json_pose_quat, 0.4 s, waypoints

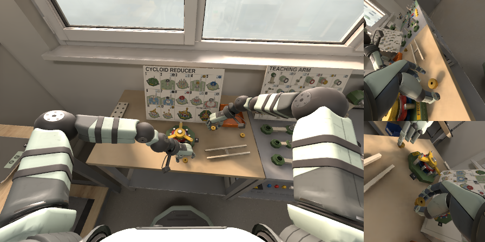R 552 -173 47, 0 0 -100, 8 100 0, 19, tips 13 24 104, 20 56 105, 5 55 105, -8 34 50. L 385 -20 36, 0 0 -100, -26 97 0, 39, tips 13 -4 105, 13 -75 105, 6 -37 62, -8 -34 55. Base. Head 0 52. Camera 131 -2 645, 62 0 -79, -1 -100 0
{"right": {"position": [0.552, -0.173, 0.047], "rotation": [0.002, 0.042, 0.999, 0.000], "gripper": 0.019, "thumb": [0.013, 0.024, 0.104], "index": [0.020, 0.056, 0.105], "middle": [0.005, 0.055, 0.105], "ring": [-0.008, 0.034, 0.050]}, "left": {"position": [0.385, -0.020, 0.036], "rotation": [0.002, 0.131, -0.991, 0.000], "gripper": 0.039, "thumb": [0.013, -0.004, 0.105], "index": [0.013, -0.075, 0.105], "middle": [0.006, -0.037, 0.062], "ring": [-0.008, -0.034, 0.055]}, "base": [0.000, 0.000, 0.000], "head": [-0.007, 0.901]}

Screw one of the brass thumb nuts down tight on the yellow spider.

{"right": {"position": [0.575, -0.021, 0.102], "rotation": [0.002, 0.041, 0.999, 0.000], "gripper": 0.004, "thumb": [0.014, 0.035, 0.101], "index": [0.019, 0.050, 0.104], "middle": [0.005, 0.050, 0.103], "ring": [-0.008, 0.035, 0.047]}, "left": {"position": [0.385, -0.019, 0.037], "rotation": [0.002, 0.130, -0.991, 0.000]}}
